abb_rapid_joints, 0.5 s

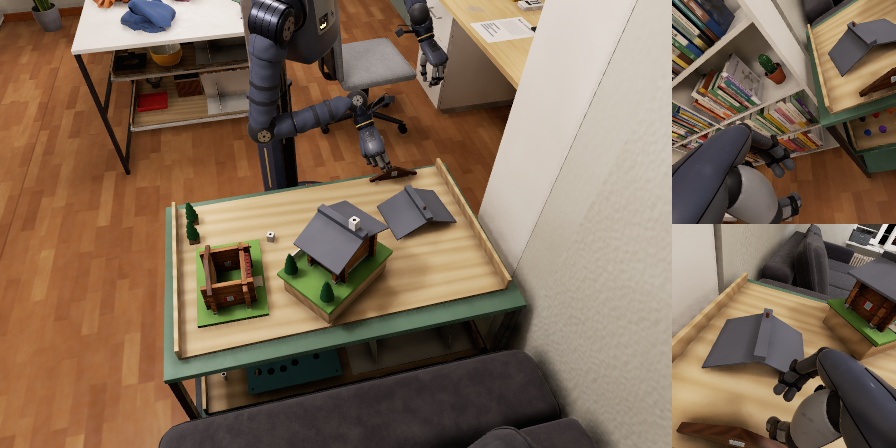R joints -9 13 -37 117 -37 -88 104, 400 -140 105, 35 17 -92, 49 -87 2, 24, tips 15 27 124, 23 66 125, 7 66 125, -10 40 66, -21 39 60. L joints 52 73 -79 130 42 -47 39, 419 220 217, 0 0 -100, -86 51 0, 24, tips 15 -27 124, 24 -66 125, 6 -66 125, -10 -40 66, -21 -39 60. Torso joints 793. Base. Camera 761 -1305 1144, -28 61 -74, 91 42 -1
T_ROB_R: MoveAbsJ [-9.4,12.8,-37.4,117.4,-37.4,-87.7,104.1], vmax, fine, tool0;
T_ROB_R: g_MoveTo 23.9;
T_ROB_R: Set_thumb [15.1,27.1,124.2];
T_ROB_R: Set_index [23.2,65.8,125.3];
T_ROB_R: Set_middle [6.7,66.2,125.4];
T_ROB_R: Set_ring [-9.6,40.0,66.3];
T_ROB_R: Set_little [-21.0,38.6,59.9];
T_ROB_L: MoveAbsJ [52.4,72.8,-79.3,129.9,42.1,-46.6,39.4], vmax, fine, tool0;
T_ROB_L: g_MoveTo 23.9;
T_ROB_L: Set_thumb [14.7,-27.2,124.2];
T_ROB_L: Set_index [23.8,-66.1,125.1];
T_ROB_L: Set_middle [6.2,-66.0,125.1];
T_ROB_L: Set_ring [-9.6,-39.9,66.0];
T_ROB_L: Set_little [-21.4,-39.3,59.6];
Set_torso [793.3];
Set_base [0.0,0.0,0.0];

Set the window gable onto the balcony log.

T_ROB_R: MoveAbsJ [-6.2,12.6,-40.9,112.2,-34.0,-80.9,103.0], vmax, fine, tool0;
T_ROB_R: g_MoveTo 23.5;
T_ROB_R: Set_thumb [14.7,27.8,124.2];
T_ROB_R: Set_ring [-9.7,39.9,66.2];
T_ROB_R: Set_little [-20.7,38.6,59.9];
T_ROB_L: MoveAbsJ [52.4,72.7,-79.3,129.8,42.0,-46.6,39.4], vmax, fine, tool0;
T_ROB_L: g_MoveTo 24.0;
T_ROB_L: Set_thumb [14.8,-27.5,124.2];
T_ROB_L: Set_ring [-9.7,-39.9,65.8];
T_ROB_L: Set_little [-20.9,-39.5,59.0];
